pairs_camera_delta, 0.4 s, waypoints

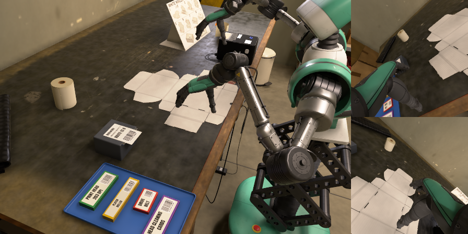R 150 -326 1235, -5 81 59, -93 -26 27, 96, tips 15 -12 123, 21 106 124, 4 106 125, -13 107 122, -28 104 102. L 74 -39 1009, -5 81 59, 93 26 -27, 96, tips 15 12 123, 21 -106 124, 4 -106 125, -12 -107 122, -28 -104 102. Base. Camera 748, 5 -81 -59

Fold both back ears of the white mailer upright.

R: position x=+0 y=-1 z=+2 rotation rx=-0.1 ry=+0.0 rz=+0.0 | L: position x=+0 y=-1 z=+1 rotation rx=-0.1 ry=+0.0 rz=+0.0 grip=-25 index index_x=-5 index_y=+0 index_z=+0 middle middle_x=+2 middle_y=+63 middle_z=-47 ring ring_x=+3 ring_y=+67 ring_z=-51 little little_x=+8 little_y=+68 little_z=-29 | base forward=+0 left=+0 turn_left=+0.0
